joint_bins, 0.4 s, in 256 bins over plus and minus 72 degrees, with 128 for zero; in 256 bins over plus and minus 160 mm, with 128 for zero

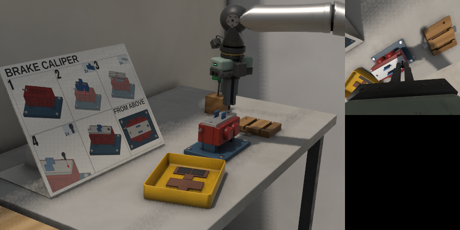R joints 67 51 83 89 -51 86 -137, 543 -179 128, -1 0 -100, -42 -91 1, 9. Torso joints 420. Camera -61 1075 524, 51 -81 -31, -84 -54 4

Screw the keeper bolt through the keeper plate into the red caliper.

128 128 128 128 128 128 128 0 128
